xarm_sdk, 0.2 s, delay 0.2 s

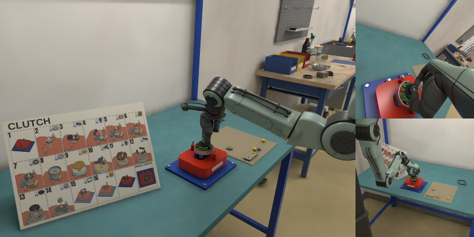R 591 179 118, 0 0 -100, 84 -54 0, 5, tips 19 38 129, 24 71 131, 8 53 77, -13 50 69. Base. Camera -149 694 587, 81 -43 -39, -46 -89 3
arm.set_servo_cartesian([591.1, 178.5, 117.9, 179.9, -0.4, 57.6])
arm.set_gripper_position(40)
arm.move_thumb(18.6, 37.5, 128.6)
arm.move_index(24.0, 71.0, 131.2)
arm.move_middle(8.2, 53.1, 76.9)
arm.move_ring(-13.3, 50.3, 68.7)
base.move(0.0, 0.0, 0.0)

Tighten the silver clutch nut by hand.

arm.set_servo_cartesian([590.3, 179.2, 117.3, 180.1, 0.1, 54.3])
arm.set_gripper_position(0)
arm.move_thumb(25.3, 55.1, 120.2)
arm.move_index(27.6, 53.8, 121.3)
arm.move_middle(8.2, 53.6, 76.3)
arm.move_ring(-13.3, 51.2, 66.9)
